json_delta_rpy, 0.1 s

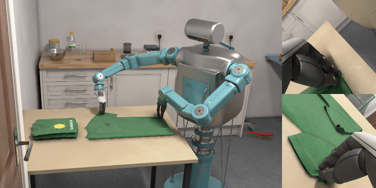R 490 -434 18, 0 0 -100, 50 86 0, 0, tips 14 39 125, 22 51 126, 4 50 125. L 223 -175 17, 0 0 -100, 50 87 0, 0, tips 14 -38 126, 21 -52 126, 3 -52 126. Base. Camera 1592 1107 856, -64 -69 -35, -75 67 5

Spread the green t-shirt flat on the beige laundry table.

{"right": {"position": {"x": 0.5, "y": 1.3, "z": 5.4}}, "left": {"position": {"x": 0.2, "y": 0.0, "z": 3.3}}}
